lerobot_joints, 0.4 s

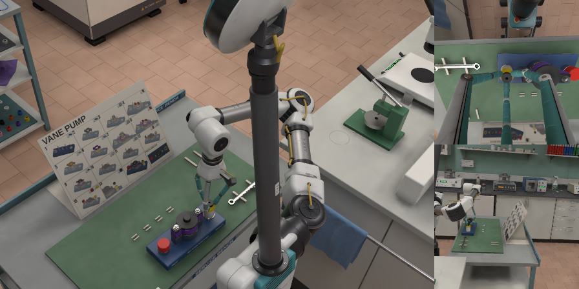R joints 115 52 -79 128 -69 102 -160, 364 -143 107, 0 0 -100, 52 86 0, 22, tips 0 -17 200, 15 9 200, -15 9 200. Torso joints 210. Camera -281 596 1375, 45 -53 -72, -73 -68 5
{"j1.pos": 114.6, "j2.pos": 51.8, "j3.pos": -78.8, "j4.pos": 127.5, "j5.pos": -69.5, "j6.pos": 102.0, "j7.pos": -160.1, "grip.pos": 12, "thumb_x.pos": 0.0, "thumb_y.pos": -16.6, "thumb_z.pos": 200.1, "index_x.pos": 15.3, "index_y.pos": 8.9, "index_z.pos": 199.5, "middle_x.pos": -14.9, "middle_y.pos": 8.7, "middle_z.pos": 200.1, "t1.pos": 209.7}

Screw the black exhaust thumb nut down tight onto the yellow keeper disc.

{"j1.pos": 114.6, "j2.pos": 51.8, "j3.pos": -79.0, "j4.pos": 127.6, "j5.pos": -69.6, "j6.pos": 101.8, "j7.pos": -159.6, "grip.pos": 2, "thumb_x.pos": 0.0, "thumb_y.pos": -3.5, "thumb_z.pos": 195.4, "index_x.pos": 1.2, "index_y.pos": 0.2, "index_z.pos": 194.3, "middle_x.pos": 1.1, "middle_y.pos": -0.1, "middle_z.pos": 193.5, "t1.pos": 209.7}
